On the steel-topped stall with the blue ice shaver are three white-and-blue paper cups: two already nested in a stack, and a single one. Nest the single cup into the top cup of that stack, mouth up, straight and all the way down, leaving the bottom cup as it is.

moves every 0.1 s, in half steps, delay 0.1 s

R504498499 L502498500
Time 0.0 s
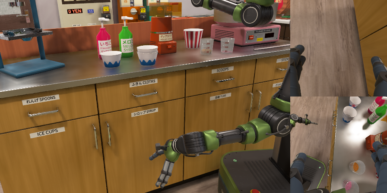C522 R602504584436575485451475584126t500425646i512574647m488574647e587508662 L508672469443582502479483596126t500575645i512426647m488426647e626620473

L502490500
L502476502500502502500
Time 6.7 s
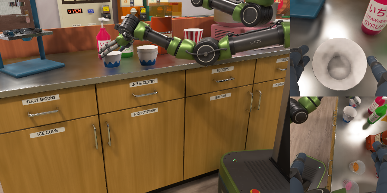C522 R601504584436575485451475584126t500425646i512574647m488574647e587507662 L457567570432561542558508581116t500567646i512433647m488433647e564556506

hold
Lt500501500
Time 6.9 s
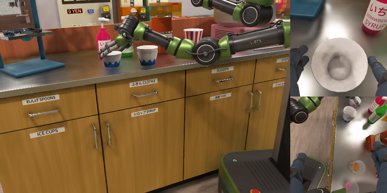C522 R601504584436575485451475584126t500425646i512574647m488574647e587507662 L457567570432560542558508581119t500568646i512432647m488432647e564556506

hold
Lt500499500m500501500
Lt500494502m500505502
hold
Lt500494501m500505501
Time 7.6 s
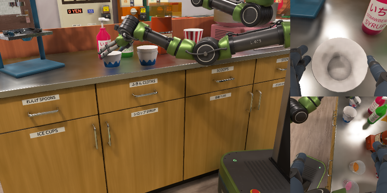C522 R601504584436575485451475584126t500425646i512574647m488574647e587507662 L457567570432560542558508581108t500561647i512432647m488439649e564556506

Lt500497500m500504501
Lt500497500m500503500
Lt500497500
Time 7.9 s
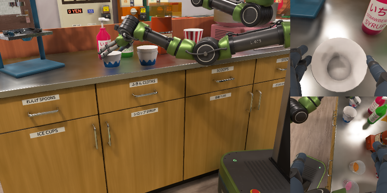C522 R601504584436575485451475584126t500425646i512574647m488574647e587507662 L457567570432560542558508581107t500561647i512432647m488440649e564556506

Lt500497500
Lt500497500m500502500
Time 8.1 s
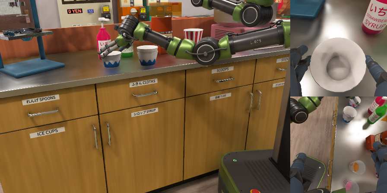C522 R601504584436575485451475584126t500425646i512574647m488574647e587507662 L457567570432560542558508581104t500558647i512432647m488442649e564556506

Lt500497500m500503500
Lt500496500m500504501
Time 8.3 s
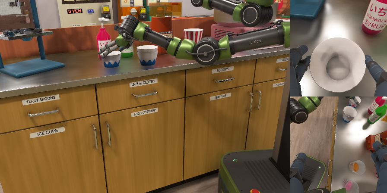C522 R601504584436575485451475584126t500425646i512574647m488574647e587507662 L457567570432560542558508581103t500557647i512432647m488442649e564556506

Lt500496500
hold
L502490498
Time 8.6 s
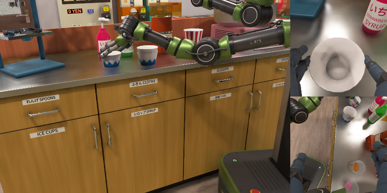C522 R601504584436575485451475584126t500425646i512574647m488574647e587507662 L457567570432560542558508581101t500555647i512432647m488442649e564556506

L502482500t500498500m500505500
L504466499
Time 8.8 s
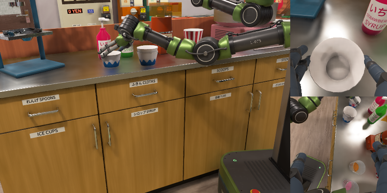C522 R601504584436575485451475584126t500425646i512574647m488574647e587507662 L456567570432560542558508581101t500555647i512432647m488442649e564556506

L508450499500498500500
L514432500500494500500
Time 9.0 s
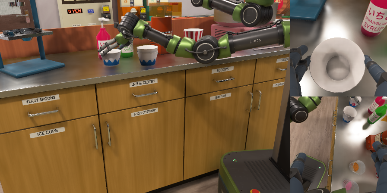C522 R601504584436575485451475584126t500425646i512574647m488574647e587507662 L457564570432560542558508581101t500556647i512432647m488443649e563554507

L522420500500490500500
L535416502500488500500
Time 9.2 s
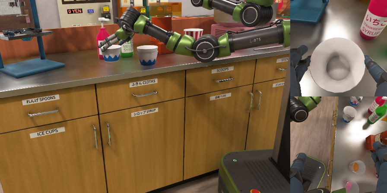C522 R601504584436575485451475584126t500425646i512574647m488574647e587507662 L458558570431561540556508583101t500556647i512432647m488443648e563553507

L543418503502488500500
L547432502502490500500
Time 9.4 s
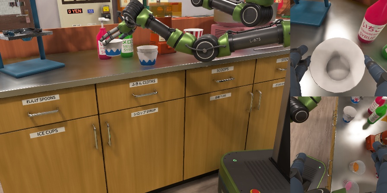C522 R601504584436575485451475584126t500425646i512574647m488574647e587507662 L461550570430561538553508585101t500555647i512432647m488443648e563553508

L545450502500492500500
L537468502
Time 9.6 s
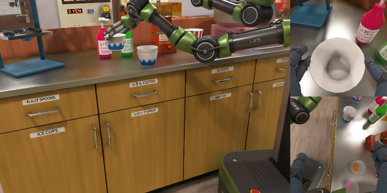C522 R602504584436575485451475584126t500425646i512574647m488574647e587507662 L466543571429560536550508586100t500555647i512432647m488443648e565555510

L527480502500496500500
L516488499
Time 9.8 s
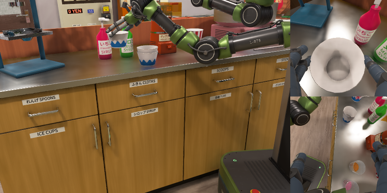C522 R601504584436575485451475584126t500425646i512574647m488574647e587507662 L468541571428561535549508587100t500555647i512432647m488443648e565556511

hold
hold
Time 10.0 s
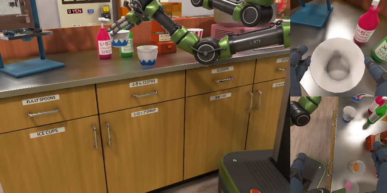C522 R601504584436575485451475584126t500425646i512574647m488574647e587507662 L469541571428561534548508587100t500555647i512432647m488443648e566557511

hold
L514498500
L531496501500496500500
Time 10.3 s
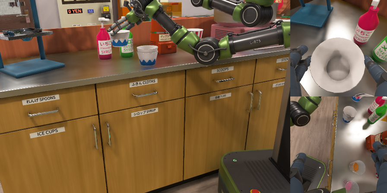C522 R601504584436575485451475584126t500425646i512574647m488574647e587507662 L469541571428561534548508587100t500555647i512432647m488443648e566557511

L558494504500492500500
L578492507500490502500
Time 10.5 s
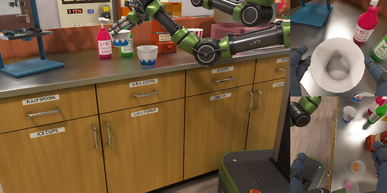C522 R601504584436575485451475584126t500425646i512574647m488574647e587507662 L472541571428561533547508588100t500555647i512432647m488443648e567560512

L597492510500488500500
L605494510500486500500
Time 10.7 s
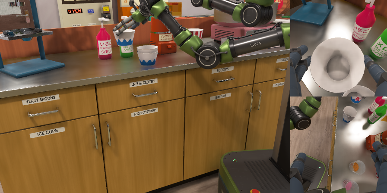C522 R601504584436575485451475584126t500425646i512574647m488574647e587507662 L479540572426560531544508589100t500555647i512432647m488443648e571566514

L605502510500486500500
L599514509500488500500
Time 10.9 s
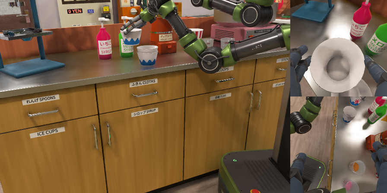C522 R602504584436575485451475584126t500425646i512574647m488574647e587507662 L488540573425560528540508591100t500555647i512432647m488444648e575571517

L580534506500492500500
L557550502
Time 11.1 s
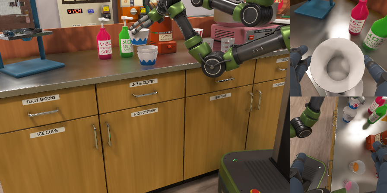C522 R602504584436575485451475584126t500425646i512574647m488574647e587507662 L495541574424560526538508592100t500555647i512432647m488444648e577574518

L533558500
L516558499
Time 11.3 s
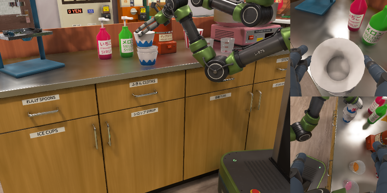C522 R602504584436575485451475584126t500425646i512574647m488574647e587507662 L502546574424560524536508593100t500555647i512432647m488444648e582582518

L506550499
L504540499
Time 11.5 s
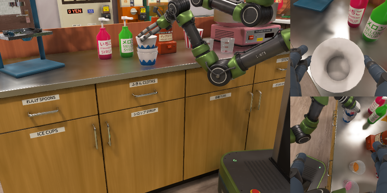C522 R602504584436575485451475583126t500425646i512574647m488574647e587507662 L502550574424560524536508593100t500555647i512432647m488444648e584584518

L502526500
L502518498
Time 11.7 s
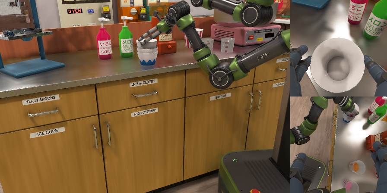C522 R601504584436575485451475584126t500425646i512574647m488574647e587507662 L503554574424560524536508593100t500555647i512432647m488444648e585586517

L502508498
hold
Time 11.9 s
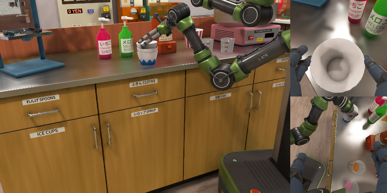C522 R602504584436575485451475584126t500425646i512574647m488574647e587507662 L503557575424560524536508593100t500555647i512432647m488444648e586588516

hold
hold
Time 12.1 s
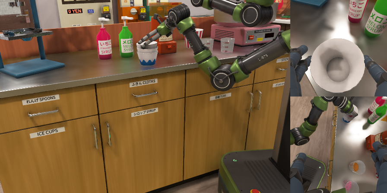C522 R602504584436575485451475584126t500425646i512574647m488574647e587507662 L503557575424560524536508593101t500556647i512432647m488443649e586588516

Lt500499500m500501500
Lt500501500m500500501
Lt500502500i500498500m500498500
Lt500503500i500497500m500497500
Lt500504500i500495500m500496500
Lt500511500i500496500m500492500
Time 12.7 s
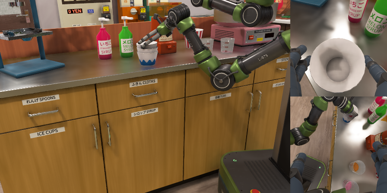C522 R602504584436575485451475584126t500425646i512574647m488574647e587507662 L503557575424560524536508593105t500557647i512430647m488441649e586588516

Lt500512499m500492499
Li500501500m500493498
